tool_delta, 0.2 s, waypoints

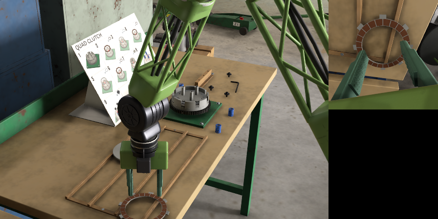R -44 711 888, 0 100 1, 100 0 -1, 60. Base. Camera 765, 0 47 88, 100 -1 0

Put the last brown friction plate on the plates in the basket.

R484497502500499500500
